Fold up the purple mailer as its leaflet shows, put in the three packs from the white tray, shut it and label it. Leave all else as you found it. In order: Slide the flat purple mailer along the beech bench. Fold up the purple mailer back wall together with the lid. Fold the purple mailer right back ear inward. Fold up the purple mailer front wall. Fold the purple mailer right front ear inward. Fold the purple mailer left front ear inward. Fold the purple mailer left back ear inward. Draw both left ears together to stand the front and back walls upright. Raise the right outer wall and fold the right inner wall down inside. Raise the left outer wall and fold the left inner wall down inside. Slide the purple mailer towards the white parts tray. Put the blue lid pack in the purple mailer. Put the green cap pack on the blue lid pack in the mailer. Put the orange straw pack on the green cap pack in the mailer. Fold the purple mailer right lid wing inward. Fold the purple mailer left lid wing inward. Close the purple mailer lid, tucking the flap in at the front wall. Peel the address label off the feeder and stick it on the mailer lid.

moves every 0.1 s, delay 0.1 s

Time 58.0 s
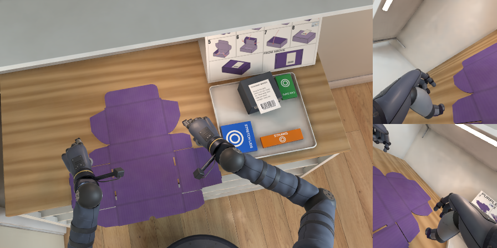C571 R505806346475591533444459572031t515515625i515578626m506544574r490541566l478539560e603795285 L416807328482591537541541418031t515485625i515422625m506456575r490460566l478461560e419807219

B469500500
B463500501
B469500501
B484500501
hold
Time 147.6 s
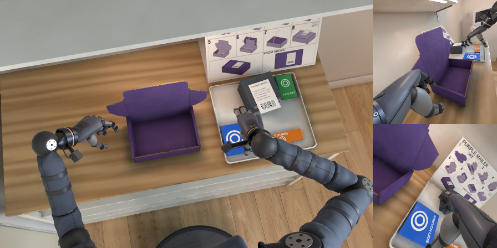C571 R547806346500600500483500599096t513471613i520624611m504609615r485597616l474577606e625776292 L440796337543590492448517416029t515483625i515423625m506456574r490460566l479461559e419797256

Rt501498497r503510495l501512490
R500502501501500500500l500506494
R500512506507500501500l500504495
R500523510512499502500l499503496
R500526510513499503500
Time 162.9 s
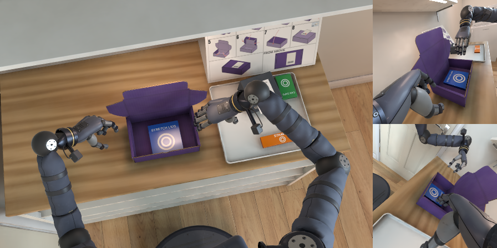C571 R529801351499600500401499483096t515484620i521609622m504610623r488611619l472606601e608773309 L440795337543590492448517416029t515483625i515423625m506456574r490460566l479461559e419797256

R533501517500515500500
R529502519500517500500
R527502520500518500500
R527501520500519499500
R527501520500520499500
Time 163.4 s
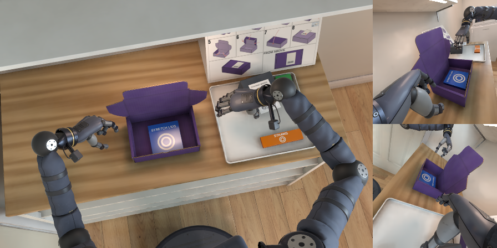C571 R546802361500600500401500512096t515484620i521609622m504610623r488611619l472606601e619770302 L440796337543590492448517416029t515483625i515423625m506456574r490460566l479461559e419797256

R526501520500520500500
R526502520501519500500
R527502520501519500500e511493493
R527501521500519500500e510491495
R527501521500519500500e507494496
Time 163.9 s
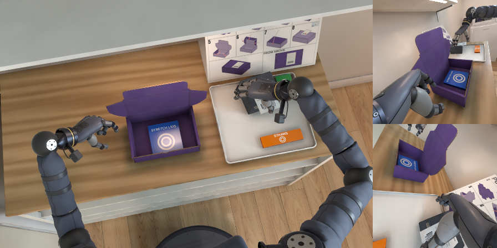C571 R560803371500600500411500546096t515484620i521609622m504610623r488611619l472607601e625767298 L440796337543590492448517416029t515483625i515423625m506456574r490460566l479461559e419797256

R526501520500519500500
R526502520500519499500
R526501520500519499500
R526501520501519500500
R527501520501520500500
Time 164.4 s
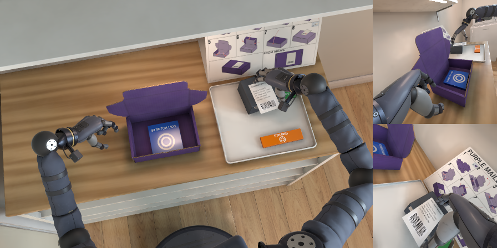C571 R574803382500600499433501574096t515484620i521609622m504610623r488611619l472607601e628765296 L440795337543590492448517416029t515483625i515423625m506456574r490460566l479461559e419797256

R527502520500520500500
R527501520500519500500
R526501520500519499500
R526502520501519499500
R524502519501518500500
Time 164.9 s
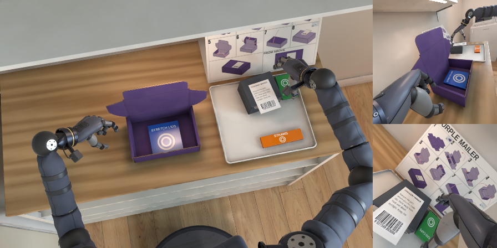C571 R589804393500600499464501593096t515484620i521609622m504610623r488611619l472607601e627765297 L440796337543590492448517416029t515483625i515423625m506456574r490460566l479461559e419797256

R515500512500511500500
R505500504
R500500500
hold
hold
hold
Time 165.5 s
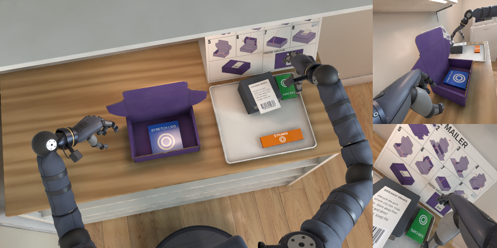C571 R594804397500600500477500597096t515484620i521609622m504610623r488611619l472607601e626765299 L440796337543590492448517416029t515483625i515423625m506456574r490460566l479461559e419797256

R502512495495501499500
R503524491490502497500
R502528491489502497500
R502524493491501498500
R502519495494501499500
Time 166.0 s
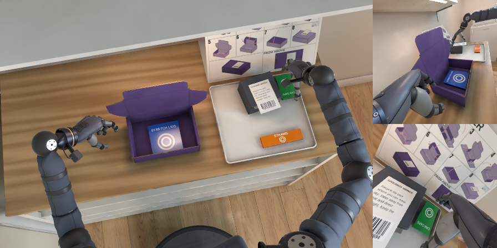C571 R595814394503599487479513597096t515484620i521609622m504610623r488611619l472607601e623766300 L440796337543590492448517416029t515483625i515423625m506456574r490460566l479461559e419797256

R501515497
R500512498
R500509499
R501506496
R502506492
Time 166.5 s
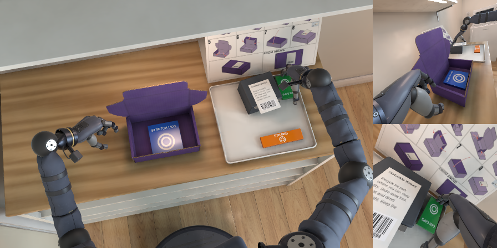C571 R595819393503599485480516597096t515484620i521609622m504610622r488611619l472607601e622768301 L440795337543590492448518416029t515483625i515423625m506456574r490460566l479461559e419797256

R502505490m501499501
R503505490
R502504489m501494502
R502504489m501493503
R502504490m500492503
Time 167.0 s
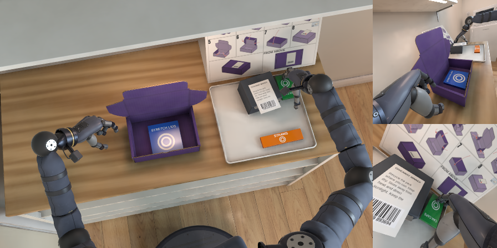C571 R596819388503599486480515597096t515484620i521609622m504615621r488611619l472607601e626768297 L440796337543590492448517416029t515483625i515423625m506456574r490460566l479461559e419797256

R503504490497500499500m500491503
R503505489m500490503
R503505489m500490503
Rm500489503e504496498
R501505496497500500500
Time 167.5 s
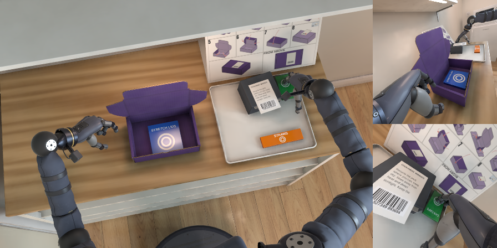C571 R597819384504599485480515597096t515484620i521609622m504613623r488611619l472607601e629767294 L440795337543590492448518416029t515483625i515423625m506456574r490460566l479461559e419797256

R500500500
R500496502498500500500m500492502
R499492504503500501500m500495501
R497490505508500502500m500502499
R497489505510500502500m500507498
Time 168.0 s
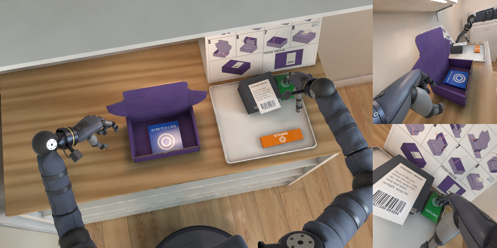C571 R597817385503599488480512597096t515484620i521609622m504603625r488611619l472607601e630766294 L440796337543590492448517416029t515483625i515423625m506456574r490460566l479461559e419797256

R497490506511500502500
R498494504507500502500m500505499
hold
hold
hold
R499502508495501499500
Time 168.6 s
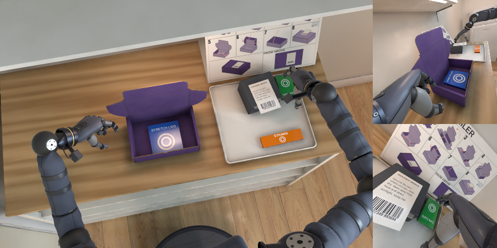C571 R596814388500600500479500598096t515484620i521609622m504610623r488611619l472607601e633765290 L440795337543590492448517416029t515483625i515423625m506456574r490460566l479461559e419797256

R497505516490502498500
R495506518489502498500
R496507514491501498500
R498508508494501498500
R499509503
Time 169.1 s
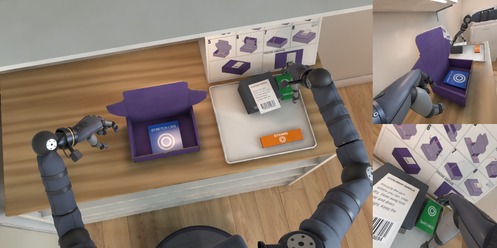C571 R595816394502599486482515597096t515484620i521609622m504610623r488611619l472607601e622767301 L440796337543590492448517416029t515483625i515423625m506456574r490460566l479461559e419797256

R500509501
R500509500500500500500
hold
R501506499
R501506500
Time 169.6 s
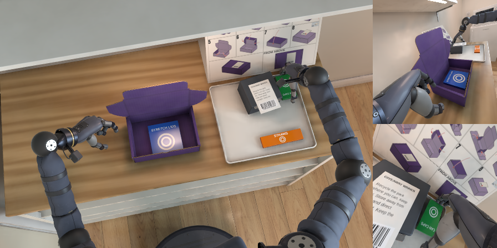C571 R594819394503599484483516597096t515484620i521609622m504610623r488611619l472607601e620768302 L440795337543590492448518416029t515483625i515423625m506456574r490460566l479461559e419797256

hold
hold
R501505498
R501505497m499502501
R501505496
R502506495
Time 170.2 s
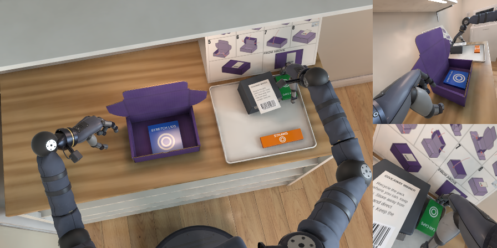C571 R594819394503599485483515597096t515484620i521609622m504611623r488611619l472607601e621768302 L440795337543590492448518416029t515483625i515423625m506456574r490460566l479461559e419797256

R502506495
R502506494
R503506492m500497501
R503506489m500494502
R504506488
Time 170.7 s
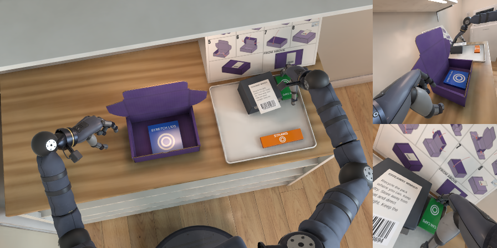C571 R595819392503599485482515597096t515484620i521609622m504617622r488611619l472607601e623768300 L440796337543590492448518416029t515483625i515423625m506456574r490460566l479461559e419797256

R503505487m500491502
R503505488m500489503
R503505489m500488503
Rm500487503
Rm500486503
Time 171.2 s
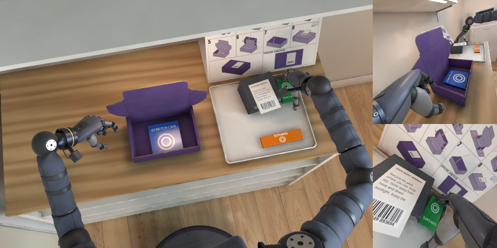C571 R596820387503599485482515597096t515484620i521609622m504616622r488611619l472607601e627768296 L440796337543590492448517416029t515483625i515423625m506456574r490460566l479461559e419797256

Rm500486503
Rm500486503
R501504497m500486503
R500500499m500486503
R499497501m500488503
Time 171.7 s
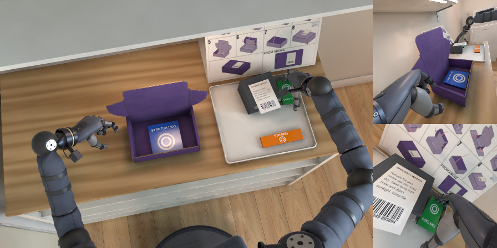C571 R596820387503599485483515597096t515484620i521609622m504611622r488611619l472607601e627768296 L440796337543590492448517416029t515483625i515423625m506456574r490460566l479461559e419797256

R498498504503500501500
R498500506508501502500m500499501
R498502506511501502500m500508499
R498503506511501502500m500510498
R498505504507500501500m500509498
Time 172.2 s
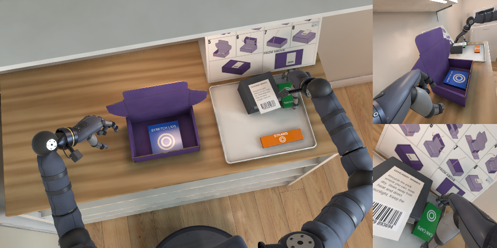C571 R595819390501600494483506598096t515484620i521609622m504601625r488611619l472607601e628768294 L440795337543590492448517416029t515483625i515423625m506456574r490460566l479461559e419797256

R499508502
R500510501
R500509500
R500505500
Rt500500501
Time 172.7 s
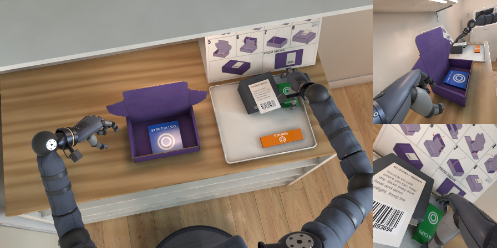C571 R595823391500600500483500599096t515483620i521609622m504610623r488611619l472607601e628770293 L440795337543590492448517416029t515483625i515423625m506456574r490460566l479461559e419797256

hold
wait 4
R500499500
hold
hold
hold
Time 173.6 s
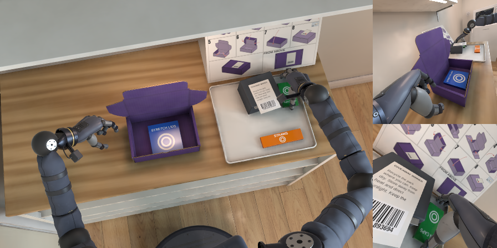C571 R595824391500600500483500599096t515483621i521609622m504610623r488611619l472607601e628770293 L440796337543590492448517416029t515483625i515423625m506456574r490460566l479461559e419797256

R501500496t500510503i500494503m500491502r500492503l500492505
R501500492500499500500t500514504i500491504m500487502r500488503l500489506
R501501493i500491503r500489502
Rt500507501i500492501m500489500r500489500
Rt500493498i500498501m500499500r500494500
Rt500499500i500498501r499500500
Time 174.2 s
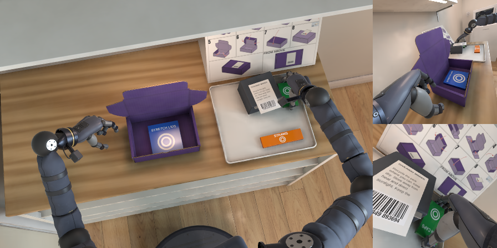C571 R595824389500600500482500598092t515493624i521600625m504599625r488599622l472595607e630770291 L440795337543590492448517416029t515483625i515423625m506456574r490460566l479461559e419797256

Rt500508502i500495502m500501501r500499500
R500500500t500517504i500488501m500493500r500498500l500499500
Rt500516504i500488500m500492500r500498500l500497501
R500500500r500497500
R500496500t500516503i500491500m500495500
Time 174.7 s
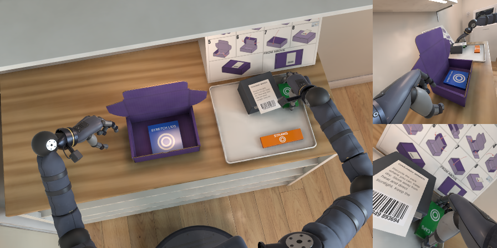C571 R595824389500600500482500598090t515491624i521596626m504596625r487597621l473591608e630770291 L440795337543590492448517416029t515483625i515423625m506456574r490460566l479461559e419797256

R500491500i500492501r500497500
R500483500
R500476500
R500467500
R500462500e505484502
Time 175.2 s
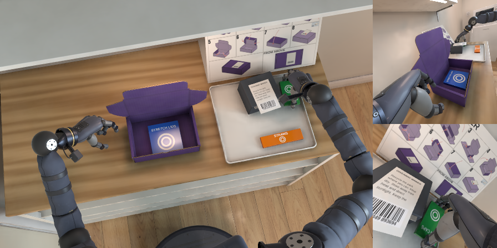C571 R595817389500600500482500598090t515491624i521596625m504596625r487596621l473589609e631767291 L440796337543590492448517416029t515483625i515423625m506456574r490460566l479461559e419797256

R500462500
R500467500
R500479500
hold
hold
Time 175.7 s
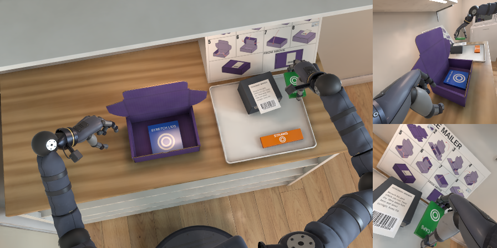C571 R595800389500600500482500598090t515491624i521596625m504596625r487596621l473589609e632761293 L440796337543590492448517416029t515483625i515423625m506456574r490460566l479461559e419797256

Rt499514503i500491501
hold
hold
R482500487
R464500474
R455500468
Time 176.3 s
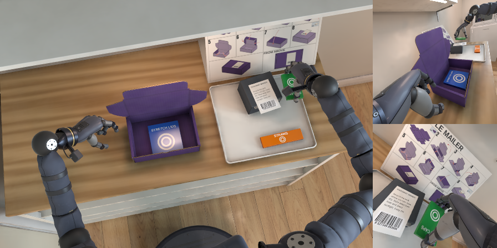C571 R590800386500600500482500598090t515491624i521596625m504596625r487595621l473589609e633761292 L440796337543590492448517416029t515483625i515423625m506456574r490460566l479461559e419797256

R456499468
R456500469500499500500
R456500469
R456500469
R456499469
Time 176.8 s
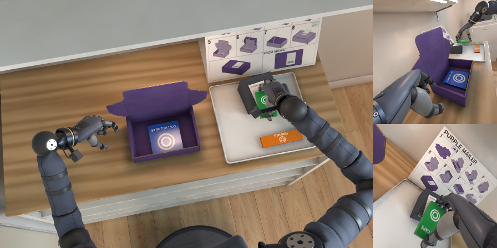C571 R567800369500600501482499598090t515491624i521596625m504596625r487595621l473590609e632764292 L440796337543590492448517416029t515483625i515423625m506456574r490460566l479461559e419797256

R456500470499499500500
R456500471e480513515
R455500472
R453500475
R451501481
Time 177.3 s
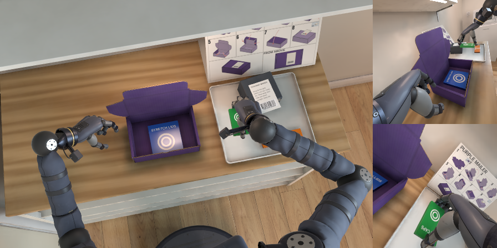C571 R543800353500600500481500598090t515491624i521596625m504596625r487595621l473590609e622772298 L440796337543590492448517416029t515483625i515423625m506456574r490460566l479461559e419797256

R449501487500499500500
R448501491
R447501492e451510520
R447501493e450506518
R447502494e450505514
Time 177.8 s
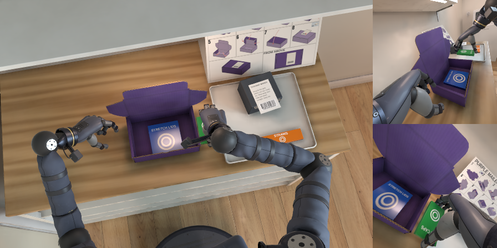C571 R515801347500600500480500598090t515491624i521596625m504596625r487595621l473590609e598780310 L440796337543590492448517416029t515483625i515423625m506456574r490460566l479461559e419797256

R448502496t499513503i500491501r500497501e450503511
R449503498
R454506500
R460510501r500499500
R471517501
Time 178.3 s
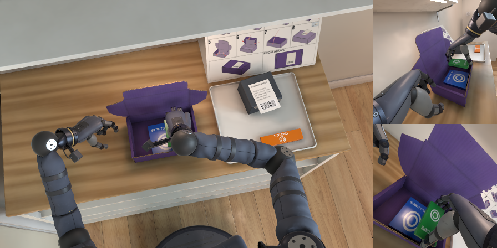C571 R489803346501600500480500598090t515490624i521595625m504596625r487595622l473590609e572782315 L440796337543590492448517416029t515483625i515423625m506456574r490460566l479461559e419797256

R481523501
R490527501
R495527500500499501500
R499524500
R501519500e504505497
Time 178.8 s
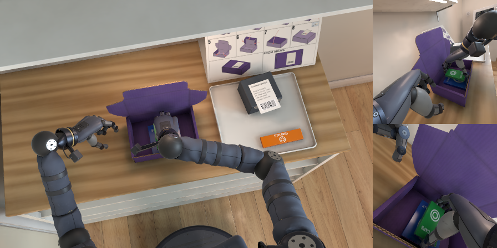C571 R481816346500600500480500598090t515490624i521595625m504596625r487595622l473590609e564786312 L440796337543590492448517416029t515483625i515423625m506456574r490460566l479461559e419797256

R501510500
hold
hold
Rt500510502i500493501m500497500
R500500500t500503501i500498500m500499500r500499500l500501500
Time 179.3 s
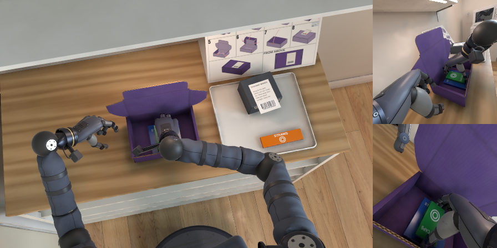C571 R481820346500600500480500598090t515490624i521595625m504596625r487595622l473590609e565787311 L440796337543590492448517416029t515483625i515423625m506456574r490460566l479461559e419797256

Rt500499500i500501500m500501500r500501500
Rt500498499i500502500m500502500r500503500l500502499
Rt500498499i500504500m500504500r500504500l500503499
Rt500497499i500504500m500505500r500505500l500504498
Rt500494497i500510498m500511499r500510499l499512494
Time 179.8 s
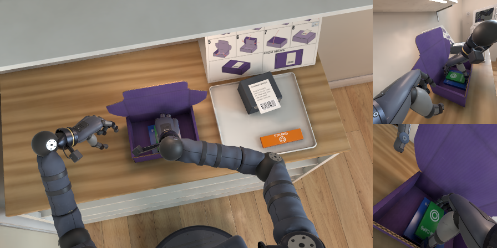C571 R481820346500600500480500598096t515488623i521599625m504599625r487599622l473593608e565787311 L440796337543590492448517416029t515483625i515423625m506456574r490460566l479461559e419797256

Rt500493497r500510499l500511494
Rt500495497
Rt500496497l499507496
Rl499507496
Rt500500501l499505497
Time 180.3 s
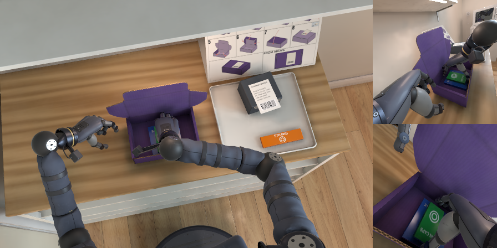C571 R481820346500600500480500598096t515484620i521608623m504607625r487609621l473602604e565787311 L440796337543590492448517416029t515483625i515423625m506456574r490460566l479461559e419797256

R500499499t500498500
R500492500t500499500
R500484500t500501500i500499500m500501500
R500476500t500505501i500496501m500499500
R500473500t500510503i500494502m500498501
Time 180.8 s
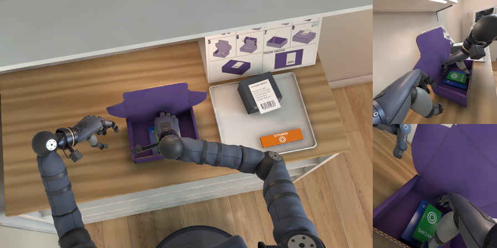C571 R481815346500600500480500598096t515484621i521607623m504608625r487609621l472606601e565786312 L440796337543590492448517416029t515483625i515423625m506456574r490460566l479461559e419797256

R500468500t501512503i500494502m500496500
R500466500
R500478500t500493499i500505498m500503499
R500491500
Rt500491498
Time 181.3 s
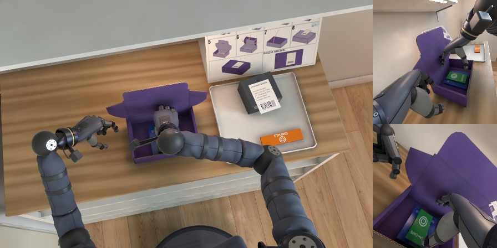C571 R481801346500600500480500598096t515491623i521604625m504606624r487609621l472606601e562781315 L440796337543590492448517416029t515483625i515423625m506456574r490460566l479461559e419797256

hold
R504501500t500504501i500497501m500496501r500495501l500497502
R522500502t500511502i500489502m500488501r500487501l500492505e522499501
R543499505i500490502l500492505e541500500
R555498506t500509501i500492501m500488500r500488500l500493504e551501497
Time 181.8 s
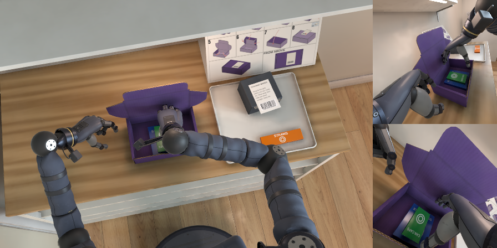C571 R487801347500600500480500598094t515492624i521601625m504601625r487601622l472602604e566781316 L439796337543590492448518416029t515483625i515423625m506456574r490460566l479461559e419797256

R556498505t500513500i500488500m500488500r500488500l500492504e552500494
R554498505t500513500i500487500m500488500r500488500l500489503
R553498506t500512500i500487500m500489500r500495500l500490503
R554498505t500511500i500495500m500496500r500495500l500493501
R555499504t500503500i500497500m500498500l500497500
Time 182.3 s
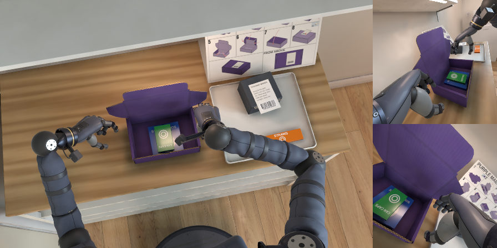C571 R516800350500600500479500598059t515509624i521584625m504584625r487586622l472587609e594780311 L440796337543590492448517416029t515483625i515423625m506456574r490460566l479461559e419797256

R555500502t500511500i500494500m500497500
R554501500t500498500i500499500m500498500e553483474
R553503498t500498500m500499500
R554504496
R554504495500499500500
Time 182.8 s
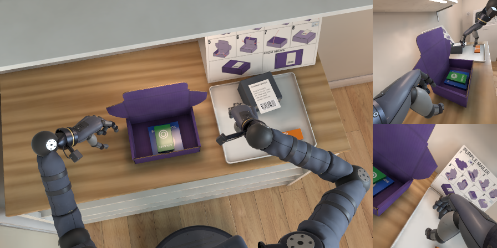C571 R545801350500600500479500598053t515513624i521581625m504582625r487583622l472585609e621773298 L440796337543590492448517416029t515483625i515423625m506456574r490460566l479461559e419797256

R554504495
R554504494
R554504495
R554504495500499499500
R551504495
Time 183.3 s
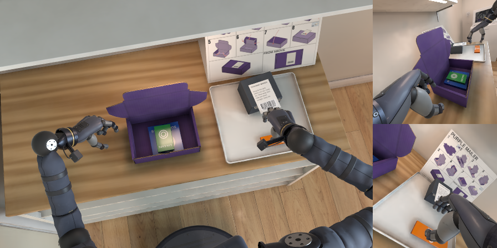C571 R574803347500600500478500598055t515512624i521582625m504582625r487583622l472585609e644752278 L440795337543590492448517416029t515483625i515423625m506456574r490460566l479461559e419797256

R532502497500500500500
R511500499
hold
hold
hold
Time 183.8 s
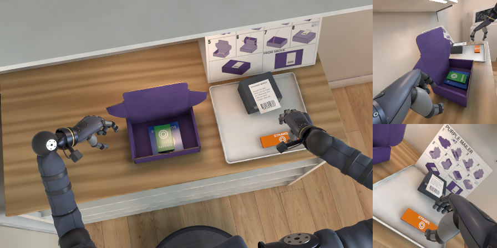C571 R585804346500600500478500597055t515512624i521582625m504582625r487583622l472585609e648735269 L440796337543590492448517416029t515483625i515423625m506456574r490460566l479461559e419797256

hold
R501513501
R501526501
R501532501
R502530501
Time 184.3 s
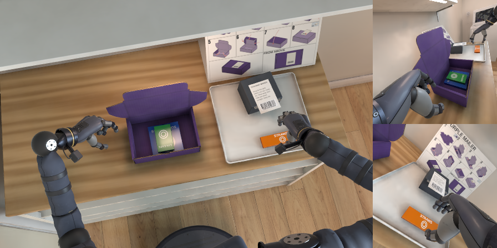C571 R585811346500600500478500597055t515512624i521582625m504582625r487583622l472585609e648738270 L440796337543590492448517416029t515483625i515423625m506456574r490460566l479461559e419797256

R501524501
R500519500
R500515500
R500513499
R500508499
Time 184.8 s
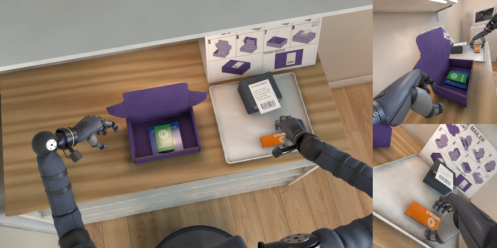C571 R586822347500600500478500597055t515512624i521582625m504582625r487583622l472585609e647745272 L440796337543590492448517416029t515483625i515423625m506456574r490460566l479461559e419797256

R500503500
hold
hold
Rt500504500i500496500m500496500r500496500l500495500
Rt500512500i500488500m500488500r500488500l500487500
Ri500488500m500488500r500488500l500487500
